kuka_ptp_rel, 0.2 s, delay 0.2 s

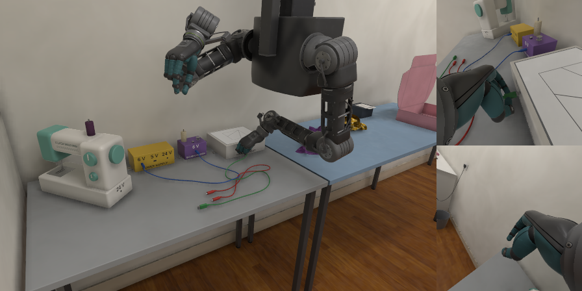R joints 67 0 -54 100 29 -91 41, 521 148 1260, 21 13 -97, 84 49 25, 10, tips 15 29 124, 15 65 126, 7 43 74, -10 40 66. L joints -12 7 -92 100 -51 -78 106, 67 -177 829, 1 -39 -92, -100 -8 2, 0, tips 15 -35 106, 19 -56 108, 6 -45 63, -10 -42 56. Torso joints 457. Base. Camera 841 881 1443, -47 -78 -40, -86 51 1

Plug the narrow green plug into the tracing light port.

R: GRIP(10.4)
L: PTP_REL {A1 -0.02, A2 0.57, A3 0.00, A4 0.49, A5 -0.04, A6 0.04, A7 0.05}
L: GRIP(0.0)
